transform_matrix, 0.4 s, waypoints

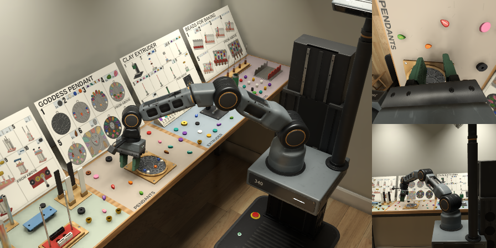R 515 -414 846, 23 5 -97, 25 -97 0, 38. Base. Camera 1399 518 1879, -66 -50 -56, -60 80 0
matrix: 0.942 0.248 0.226 0.515 0.242 -0.969 0.054 -0.414 0.233 0.004 -0.973 0.846; gripper: 0.038
base: 0.000 0.000 0.000

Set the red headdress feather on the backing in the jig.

matrix: 0.852 -0.237 0.467 0.576 -0.204 -0.971 -0.121 -0.429 0.483 0.008 -0.876 0.847
